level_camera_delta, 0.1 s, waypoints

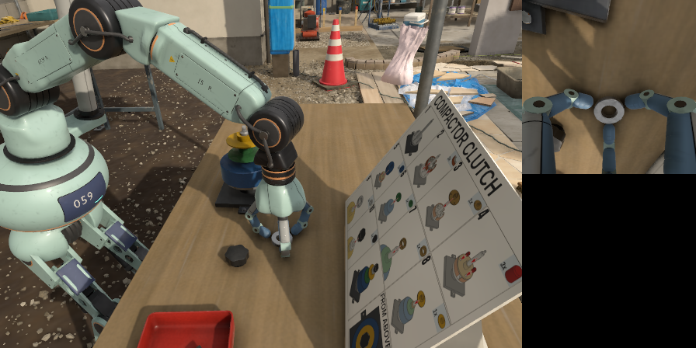R 12 479 522, 0 100 0, 90 -1 -44, 49, tips 0 -33 133, 28 17 133, -28 16 133. Base. Camera 480, -3 52 85, 100 6 0

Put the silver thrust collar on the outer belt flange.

R500503500500500500501t500499500i500500500m499500500 B501500500
